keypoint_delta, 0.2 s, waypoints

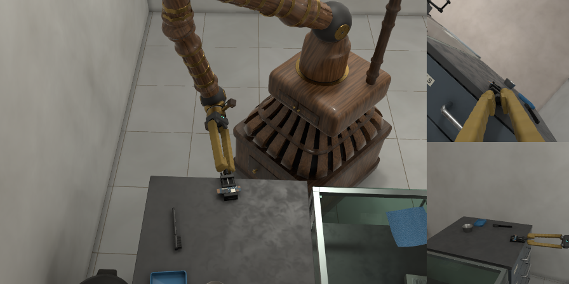R 10 1266 946, 12 0 -99, -67 -74 -8, 11. Camera 1281, -2 77 64, 100 2 0

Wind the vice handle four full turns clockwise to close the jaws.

R501500500501490500497508500
